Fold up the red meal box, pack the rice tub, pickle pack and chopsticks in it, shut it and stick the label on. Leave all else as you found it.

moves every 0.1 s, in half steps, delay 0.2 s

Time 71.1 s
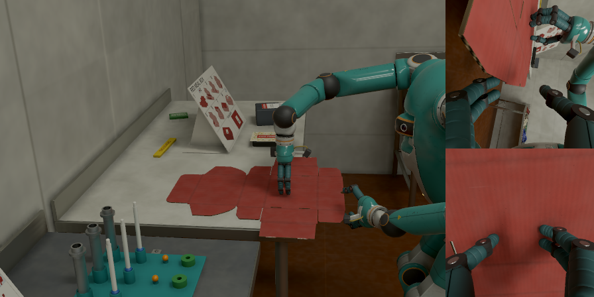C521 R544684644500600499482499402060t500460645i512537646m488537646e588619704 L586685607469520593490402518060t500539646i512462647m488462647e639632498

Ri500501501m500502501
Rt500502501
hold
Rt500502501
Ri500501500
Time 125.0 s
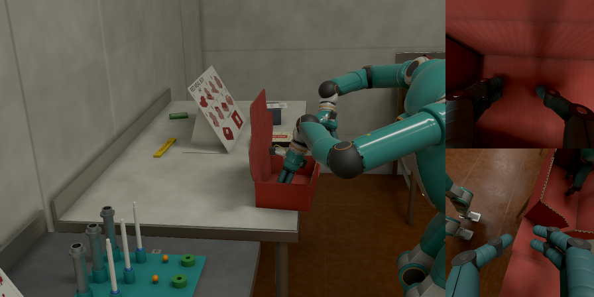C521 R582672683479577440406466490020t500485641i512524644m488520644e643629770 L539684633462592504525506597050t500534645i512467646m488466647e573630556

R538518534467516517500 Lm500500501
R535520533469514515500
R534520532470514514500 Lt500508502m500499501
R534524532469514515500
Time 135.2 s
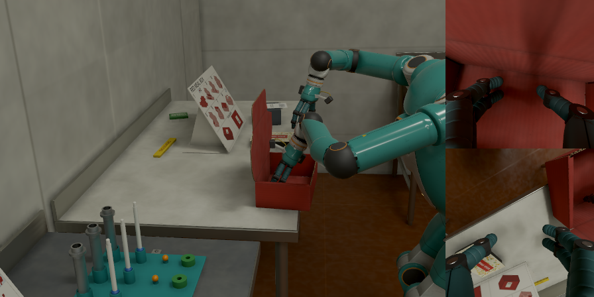C521 R566652702471596497448482417069t500456646i512542647m488543647e625610763 L535682644449585509514497599050t500534645i512467646m488468647e572632564

R500504500 L434502510500496503500
L431502510500496500500
L431502510500496500500
L432502512501496502500
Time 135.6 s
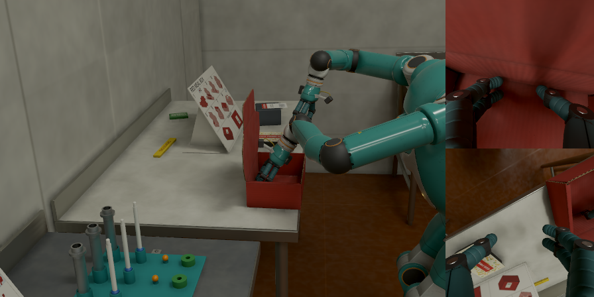C521 R566652702471596497448482417069t500456646i512542647m488543647e625610763 L522682648442581505508500600050t500534645i512467646m488468647e571632571

L432500512501496502500
L431500510
L439494508500500497500
L486468499500512487500
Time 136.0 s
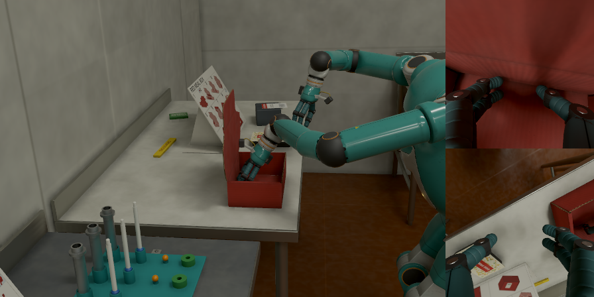C521 R566652702471596497448482417069t500456646i512542647m488543647e624610763 L507682650442581503504500600050t500534645i512467646m488468647e570630579

L534436491498526476500
L553418483497520474500
L556414480497508477500
L556414480497502477500
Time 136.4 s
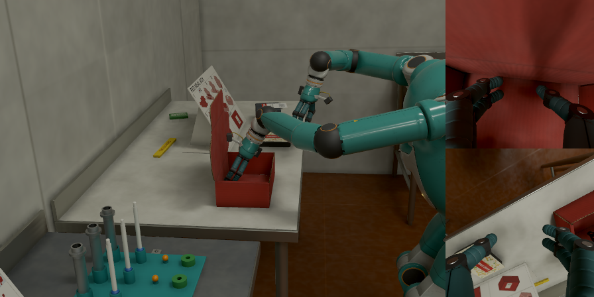C521 R566652702471596497448482417069t500456646i512542647m488543647e624610763 L501677650448585505510500599050t500534645i512467646m488468647e569624580

L550418482498500478500
L532448489497500487500
L513482494498500494500
L503500500
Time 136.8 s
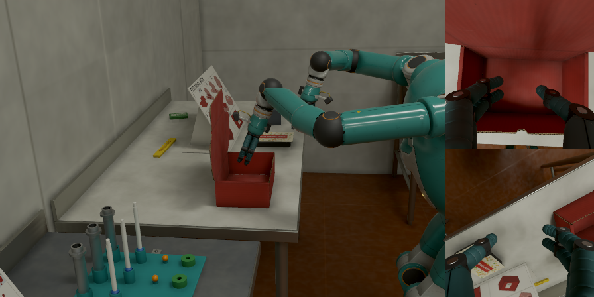C521 R566652702471596497448482417069t500456646i512542647m488543647e625610763 L514657646465593507517499599050t500534645i512467646m488468647e567614575

hold
hold
hold
R502500499 L502502499
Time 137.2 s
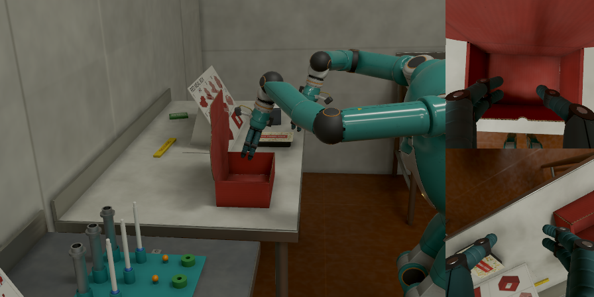C521 R566652702471596497448482417069t500456646i512542647m488543647e624610763 L516654645467594506516500599050t500534645i512467646m488468647e567613575

R503498500
L502500499
R500500500
hold
hold
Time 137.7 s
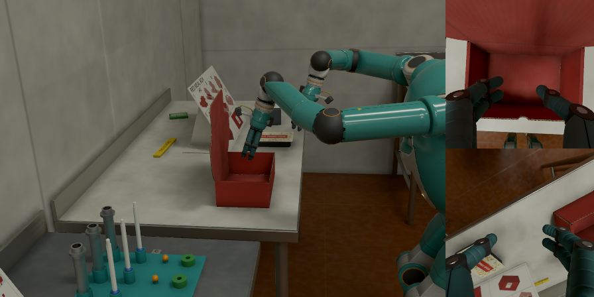C521 R566652702471596497448482417069t500456646i512542647m488543647e625610764 L516654645467594506516500599050t500534645i512467646m488468647e567613575

R519522542504484489500t500492500i500509500m500508500e534490519 L526502456499500493500
R535544585509468480500t500483500i500517500m500517500e563486533 L554502412497500487500
R542550600508462475500t500476500i500521500m500521500e572488534 L565500393499500486500
R541550598505462475500t500475499i500521500m500521500e563490526 L566500394497500484500
R540552599505462475500t500484499m500514500e552492519 L565504393496500483500
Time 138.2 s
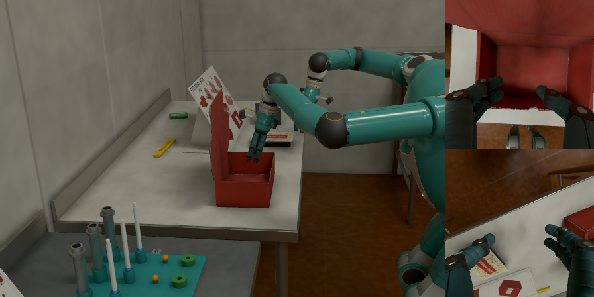C521 R570657711479598498457489411082t500450646i512549647m488549647e631608767 L522655636471596505516500599050t500534645i512467646m488468647e568614565

R536550592505464478500i500511499m500511499e540496514 L563504394496500483500
R523528556504478486500t500497500e521496506 L565500393497500484500
R510508518 L565500393496500483500
R501500502502498499500i500501500m500501500 L565500393496500483500
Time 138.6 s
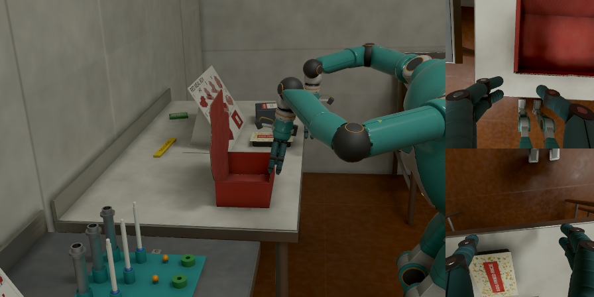C521 R579667732498600498482498402126t500426645i512571647m488571647e643606772 L536655613482598503516500599050t500534645i512467646m488468647e575614543

L565504393496500483500
L563500394497500484500
L560500402497500484500
L539500440498500488500
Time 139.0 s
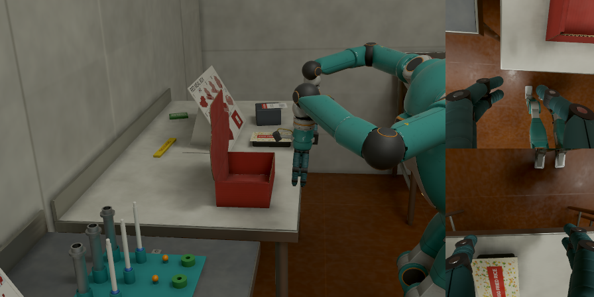C521 R580669735501600499486499401126t500424645i512574646m488574646e644606772 L551655590493600501516500599050t500534645i512467646m488468647e589610523

hold
hold
hold
hold
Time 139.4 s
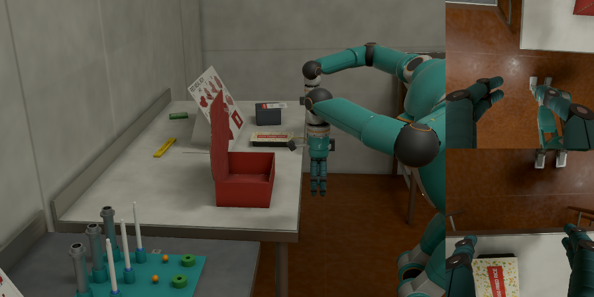C521 R580669735500600499486499401126t500424645i512574646m488574646e644606772 L559655576501600500516500599050t500534645i512467646m488468647e600605513

hold
B504499500
B514495499
B527490499
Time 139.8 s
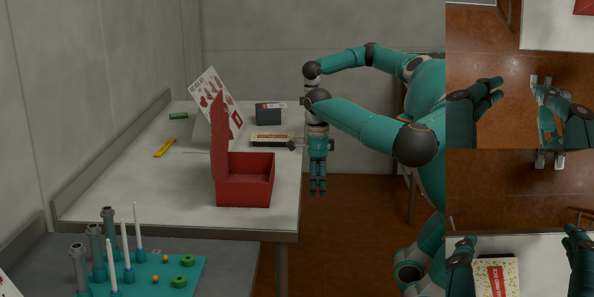C521 R580669735500600499486499401126t500424645i512574646m488574646e644606772 L559655576501600500516500599050t500534645i512467646m488468647e599605513

B540486499
B550483498
L496502501 B554481498
B553481498
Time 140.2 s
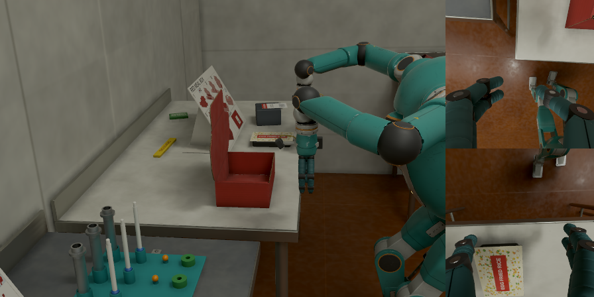C521 R571668740500600499486500401126t500424645i512574646m488574646e634606778 L550655582501600500517500599050t500534645i512467646m488468647e589605519

B547484498
B537487498
B524491499
B510496500
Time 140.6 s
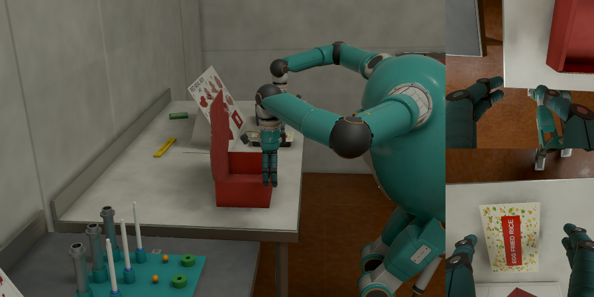C521 R549669753501600499485499401126t500424645i512574646m488574646e614606789 L527655595501600500517500598050t500534645i512467646m488468647e567605531

hold
hold
hold
hold
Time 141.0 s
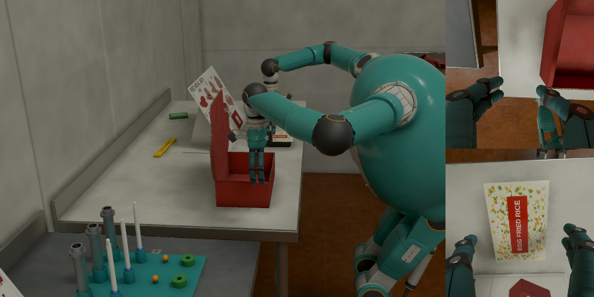C521 R544669756501600499485499401126t500424645i512574646m488574646e608606793 L521655598501600500517500598050t500534645i512467646m488468647e561605535

hold
hold
hold
R500524503
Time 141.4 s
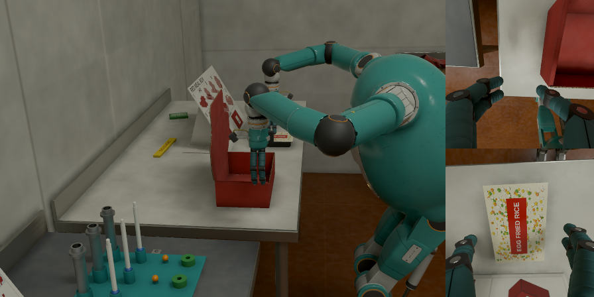C521 R544669756500600499485499401126t500424645i512574646m488574646e609606793 L522655598501600500517500598050t500534645i512467646m488468647e561605535

R498546507501498502500
R498546504
R498536501
R500532500
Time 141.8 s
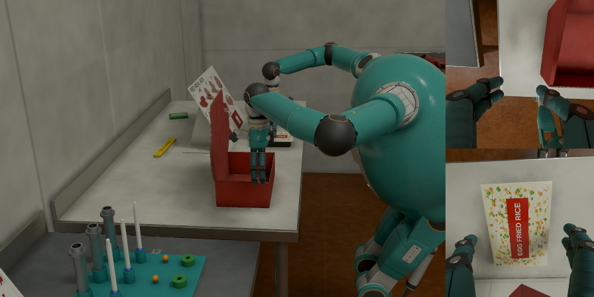C521 R544674757500600500485500401126t500424645i512574646m488574646e609608793 L522655598501600500517500598050t500534645i512467646m488468647e561605535

R500530500
R500518500
hold
hold
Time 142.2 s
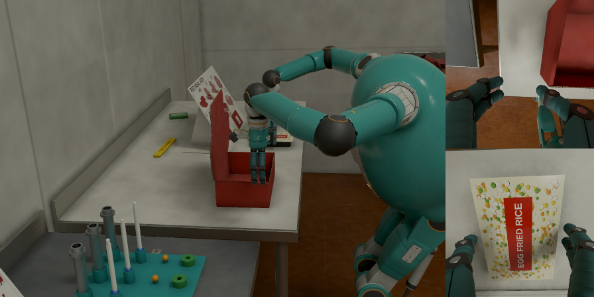C521 R544681757500600500486500401126t500424645i512574646m488574646e608612793 L522655598501600500517500598050t500534645i512467646m488468647e561605535

hold
R500500500
Rt500509500i500491500m500491500
Rt500512500i500487500m500488500
Rt500511500i500488500m500488500
Rt500509500i500490500m500490500
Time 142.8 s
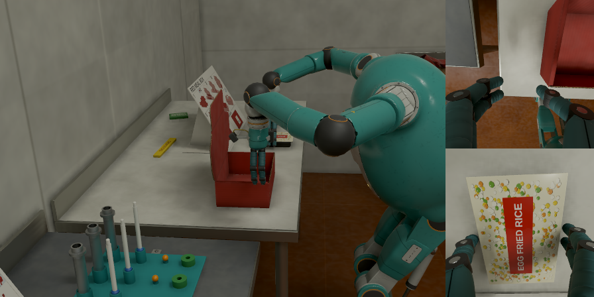C521 R544682757500600500486500401123t500429646i512569647m488569647e608612793 L522655598501600500517500598050t500534645i512467646m488468647e561605535

Rt500502500i500499500m500500501
Rt500502502i500496501m500497501
Rt500508503i500493502m500493502
Rt500512503i500489502m500489501
hold
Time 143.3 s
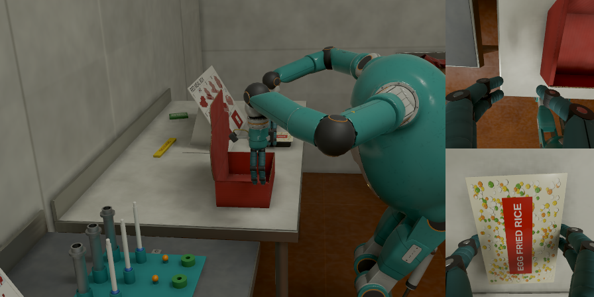C521 R544682757500600500486500401111t500434645i512563646m488563647e608612793 L522655598501600500517500598050t500534645i512467646m488468647e561605535

Rt500515502i500488501m500489501
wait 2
R500462500t500514502
R499426498
R494416487500496500500
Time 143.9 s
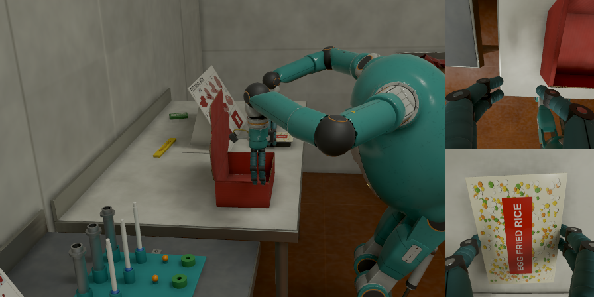C521 R544682757500600500486500401109t500435646i512561646m488561647e608612793 L522655598501600500517500598050t500534645i512467646m488468647e561605535

R492426465500488500500
R483450431500472500500
R474472402500458500500
R470486385500452500500e405526456
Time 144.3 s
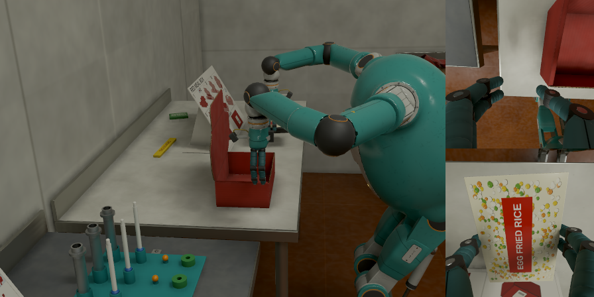C521 R543665752499600500492500400109t500435646i512561646m488561647e606607792 L522655598501600500517500598050t500534645i512467646m488468647e561605535

R471488379500450500500e402522446
R470488378500450500500e401520436
R470488378500450500500e407516427
R471490379498450501500
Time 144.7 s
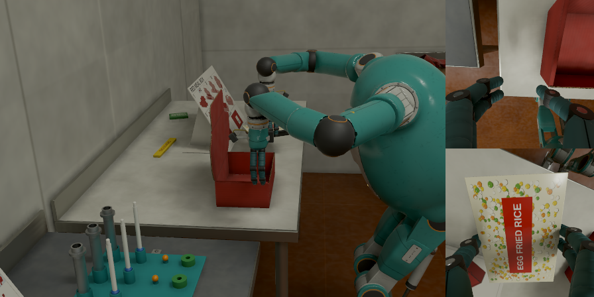C521 R536662726500600500529500404109t500435646i512561646m488561647e588612783 L522655598501600500517500598050t500534645i512467646m488468647e561605535

R471488379498450501500
R471490379500450500500
R471488379500450500500
R469486380498452501500
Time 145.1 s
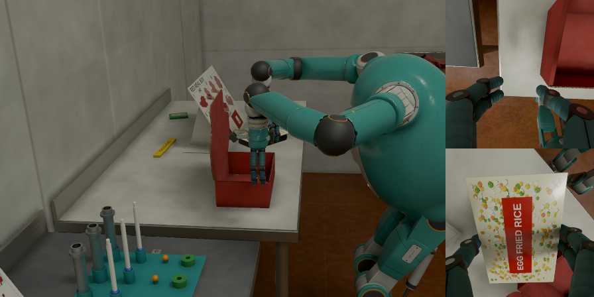C521 R530660700500600500563500422109t500435646i512561646m488561647e568615765 L522655598501600500517500598050t500534645i512467646m488468647e561605535

R467484380498452501500
R464480383498450501500
R464480383498450501500
R462478384498450501500
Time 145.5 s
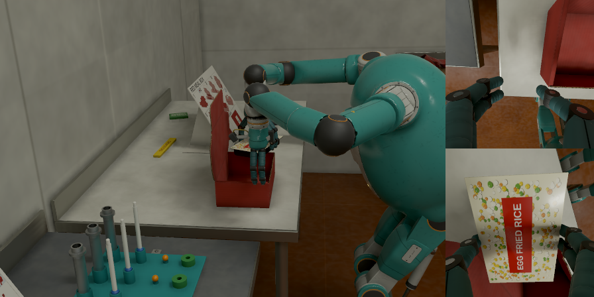C521 R523657673500600500587500451109t500435646i512561646m488561647e555614742 L522655598501600500517500598050t500534645i512467646m488468647e561605535

R466480391498454501500
R478488432498472501500
hold
hold
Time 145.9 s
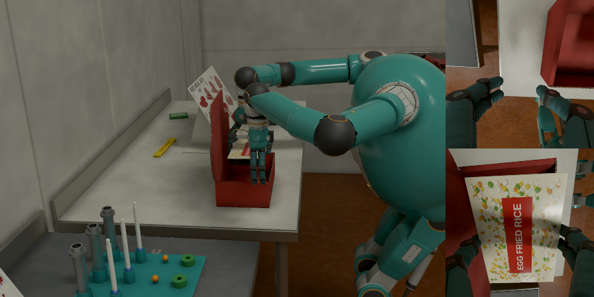C521 R515653649501600500599499484109t500435646i512561646m488561647e550609715 L522655598501600500517500598050t500534645i512467646m488468647e561605535

hold
R497528500e499510506
R496562498e501528504
R498580501e503544503
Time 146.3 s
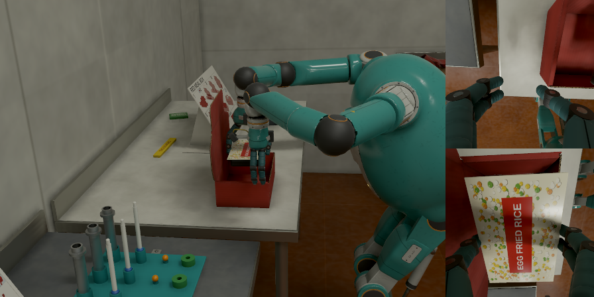C521 R514654649500600500599500485109t500435646i512561646m488561647e550609712 L522655598501600500517500598050t500534645i512467646m488468647e561605535

R500580500e504544502
R503578500e504542502
R500566500e506536501
R500548500e504524499
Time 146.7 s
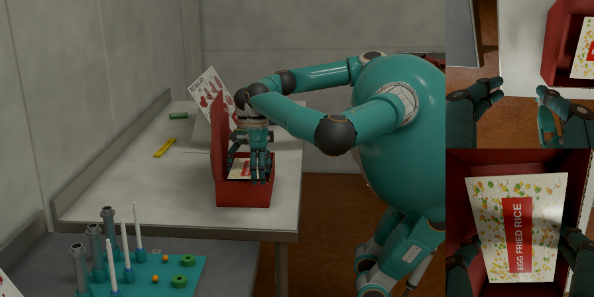C521 R514672648500600500599500485109t500435646i512561646m488561647e550617713 L522655598501600500517500598050t500534645i512467646m488468647e561605535

R502530499
R502514499
hold
hold
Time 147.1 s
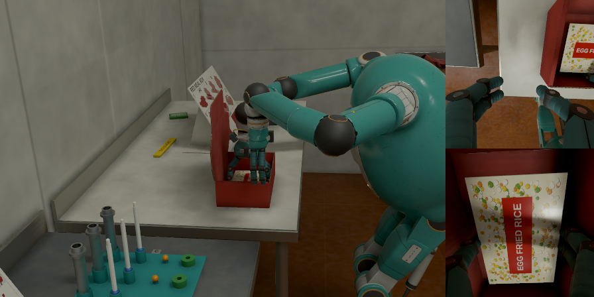C521 R514681648500600500599500485109t500435646i512561646m488561647e551623712 L522655598501600500517500598050t500534645i512467646m488468647e561605535

R500498500
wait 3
R500498500
R500498500500500500500
hold
hold
R500500500t500509501i500491501m500492501
Rt500503501i500498501m500498501
R502502499t500499500i500501500m500501500
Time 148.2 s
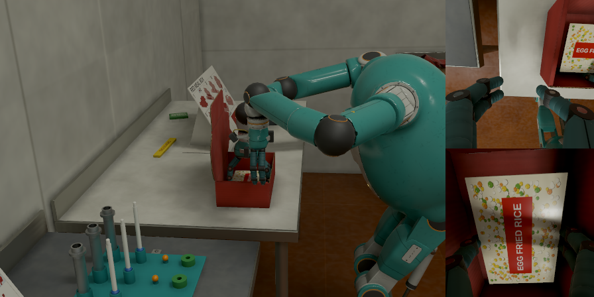C521 R514681648500600500599500485109t500435646i512561646m488561647e551623713 L522655598501600500517500598050t500534645i512467646m488468647e561605535

Rt500498500i500503500m500503500
Rt500497500i500503500m500503500
Rt500496500i500506500m500505500
Rt500496500i500509500m500508500
Rt500498500i500509499m500508499
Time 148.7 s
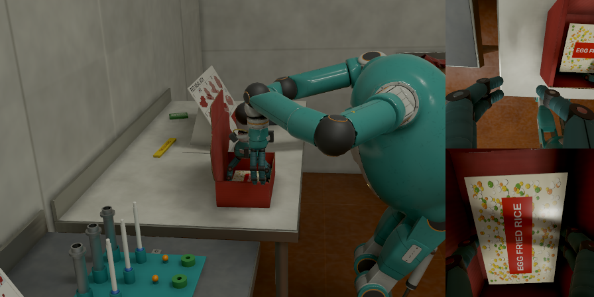C521 R514681648500600500599500485115t500431646i512563647m488563647e551623713 L522655598501600500517500598050t500534645i512467646m488468647e561605535

Ri500507499m500507499
Ri500505499m500505499
hold
hold
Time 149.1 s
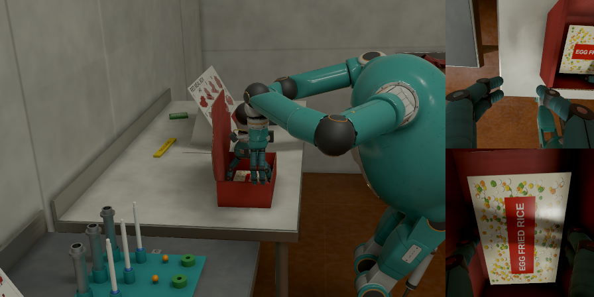C521 R514681648500600500599500485125t500429646i512571647m488571647e551623712 L522655598501600500517500598050t500534645i512467646m488468647e561605535

Ri500501499
Rm500501499
Ri500500499m500500499
R501490502i500499500
R500460500i500498501m500499500
R498428501m500499500
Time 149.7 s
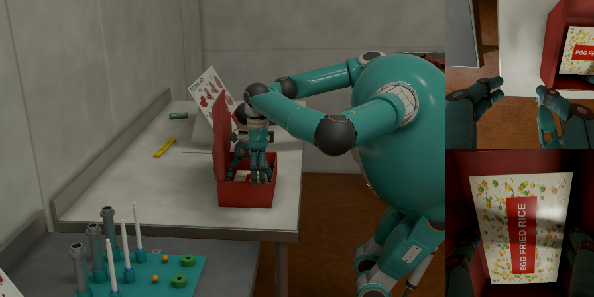C521 R514681648500600500599500485126t500429646i512572646m488572646e551623712 L522655598501600500517500598050t500534645i512467646m488468647e561605535

R498416501
R498416501i500499500
R500416500
R500424500
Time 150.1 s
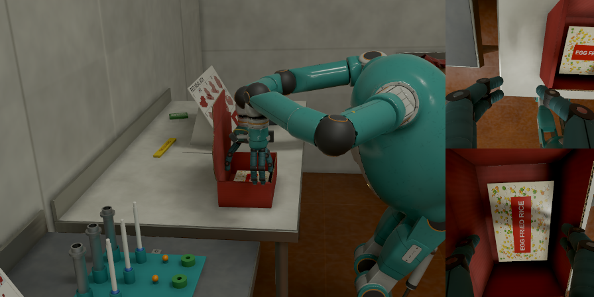C521 R514666648500600500599500485125t500429646i512570647m488571646e550616713 L522655598501600500517500598050t500534645i512467646m488468647e561605535

R500456500
R500486500
hold
hold
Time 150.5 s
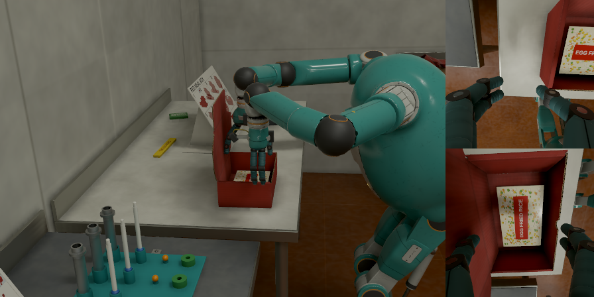C521 R514653648500600500599500485124t500429646i512570647m488571646e550608712 L522655598501600500517500598050t500534645i512467646m488468647e561605535

R524498545501514502500t500505500i500495500m500494500e501502556
R546496589501528502500t500512500i500488500m500487500e507494610
R556496609500534503500m500487500e517484628
R559496610501534502500t500509500i500489500m500488500e526490621
R559496607501534502500t500506500i500489500m500489500e535498613
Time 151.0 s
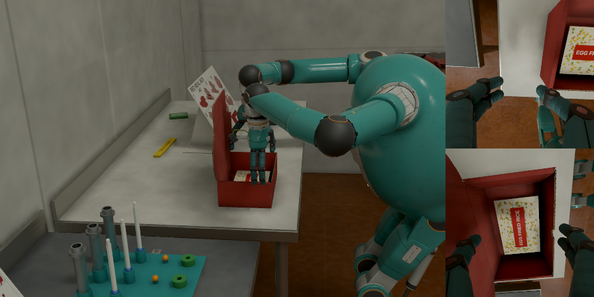C521 R519653657499600500597501475114t500433646i512565647m488565647e550608724 L522655598501600500517500598050t500534645i512467646m488468647e561605535

R558496605501534502500t500505500i500496500m500494500
R554496608501534502500t500505499i500496499m500495500
R550498612500534503500t500505500i500501500m500499500
R544498614500534503500t500503501i500493500m500492500
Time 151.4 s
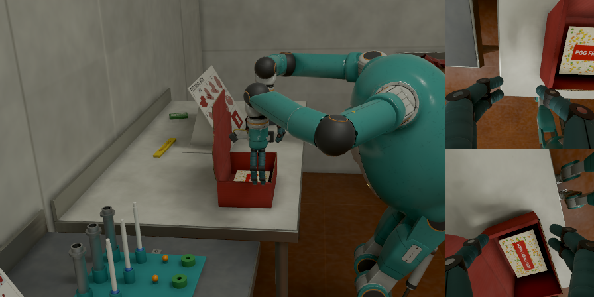C521 R530652678496600501589504454093t500443646i512553647m488552646e558607749 L522655598501600500517500598050t500534645i512467646m488468647e561605535

R540498615500534500500t500499500i500497500m500499500
R540498615498534501500t500502500m500496500
R540498615500534503500t500515499i500490500m500491500e607472583
R538498613500534503500t500502500i500499500m500500501
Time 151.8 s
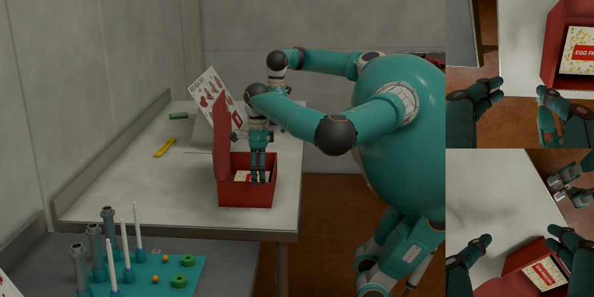C521 R542651706494600502572506431083t500447646i512549647m488547646e574606772 L522655598501600500517500598050t500534645i512467646m488468647e561605535

R538498613500534503500t500499500i500502500m500504500
R540500612500532503500t500494500
R538498613500532503500
R538498613500534503500
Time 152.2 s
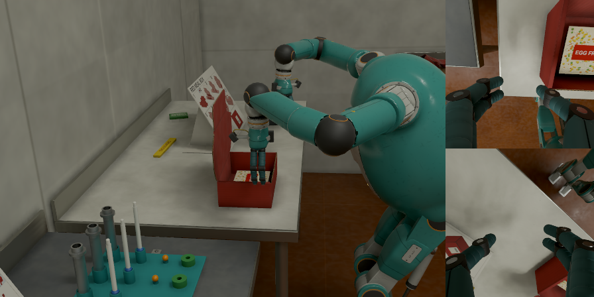C521 R550651731491600502551506414076t500452646i512545647m488545647e599600789 L522655598501600500517500598050t500534645i512467646m488468647e561605535

R538498613500534503500
R538498613498534504500
R538498613498534504500
R538498613498532504500
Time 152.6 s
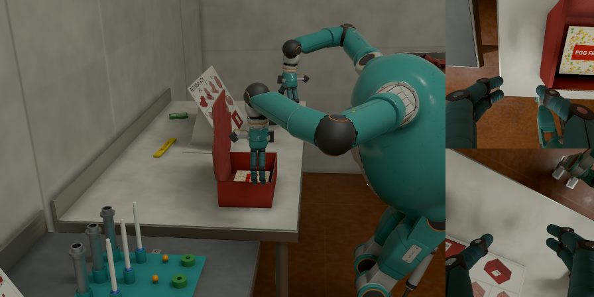C521 R559651756490599504528507404082t500450646i512549647m488549646e627588793 L522655598501600500517500598050t500534645i512467646m488468647e561605535

R538498613498532504500
R538498613497534505500e554468474
R538498613497534505500e542480479
R538498613498532504500
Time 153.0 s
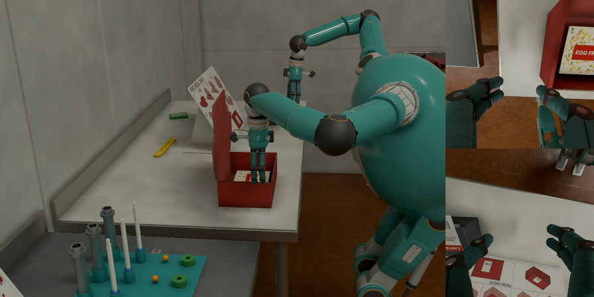C521 R567650781487599505503505400082t500450646i512549647m488549646e646575787 L522655598501600500517500598050t500534645i512467646m488468647e561605535

R540498612498532504500
R540498612498534504500
R536500605498532504500
R522500565498518501500
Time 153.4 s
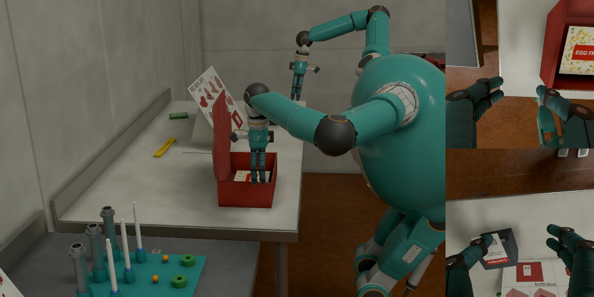C521 R575649806485599505478502402082t500450646i512549647m488549646e653572784 L522655598501600500517500598050t500534645i512467646m488468647e561605535

R508500522500506500500
hold
hold
R499500498
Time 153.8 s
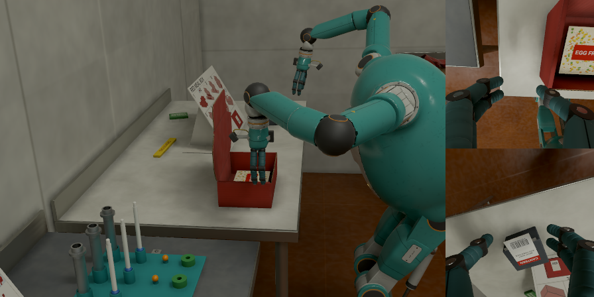C521 R580649820484599506464499407082t500450646i512549647m488549646e653572784 L522655598501600500517500598050t500534645i512467646m488468647e561605535

hold
R497500500
hold
R499500498
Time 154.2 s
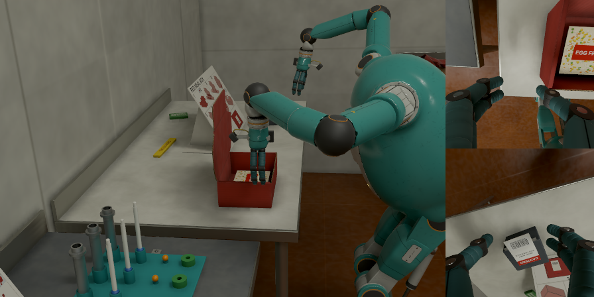C521 R580649820484598506463500407082t500450646i512549647m488549646e653572784 L522655598501600500517500598050t500534645i512467646m488468647e561605535

hold
hold
hold
B500498501
B501496503
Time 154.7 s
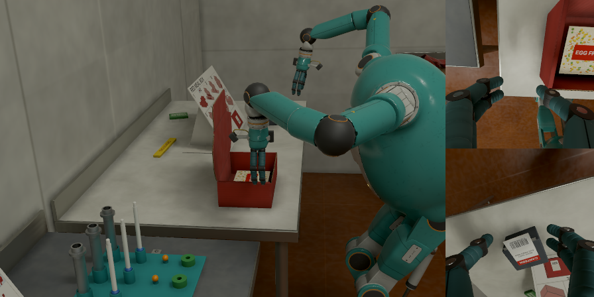C521 R580649820484599506463500407082t500450646i512549647m488549646e653572784 L522655598501600500517500598050t500534645i512467646m488468647e561605535

B501493505
B501490507
B502486509
B503483512
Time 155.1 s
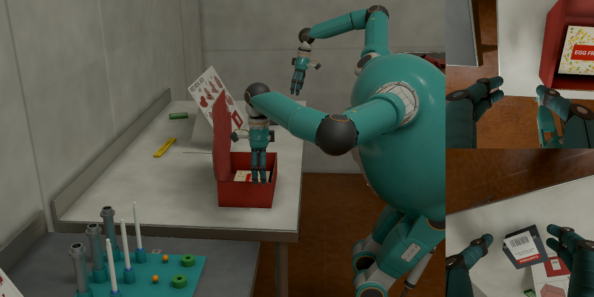C521 R579649821484598506464500407082t500450646i512549647m488549646e652572786 L522655598501600500517500599050t500534645i512467646m488468647e562605536

B503481514
B503479515
B503476516
B504473518
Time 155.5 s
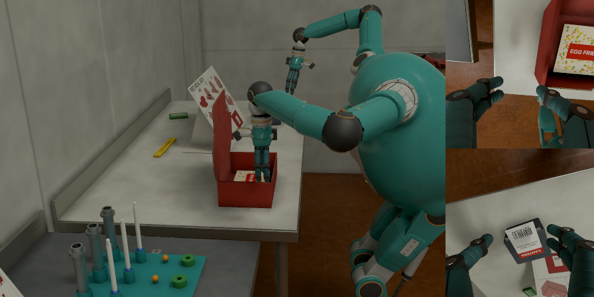C521 R573649826484599506467500405082t500450646i512549647m488549646e647572793 L524655602501600500513500599050t500534645i512467646m488468647e566605540

B505471520
B505470521
B505468523
B505466524
